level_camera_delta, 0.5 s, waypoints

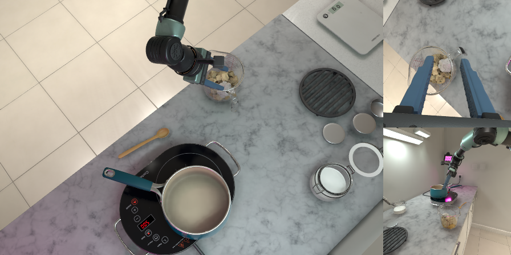R 42 848 478, 53 83 19, -24 35 -90, 40. Camera 1089, -4 93 37, 100 4 0

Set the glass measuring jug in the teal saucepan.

R505604471504484473500
